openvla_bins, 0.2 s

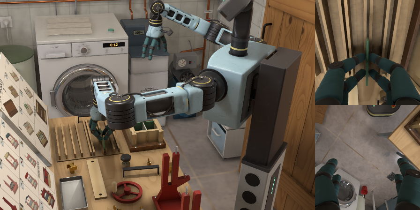R -13 -246 1962, -4 88 48, -54 39 -75, 112, tips 19 -66 131, 19 66 131, -19 66 131, -19 -66 131. L -217 116 1646, -4 87 49, 96 -10 26, 4, tips 18 9 131, 19 -11 131, -19 -10 131, -19 11 131. Base. Camera 955, 4 -88 -48

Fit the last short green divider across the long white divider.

128 128 128 128 128 128 255 128 128 128 128 128 128 128 128 128 128 128 128 128 128 128 128 128 128 0 128 127 128 128 130 128 128 129 128 128 125 128 128 128 128
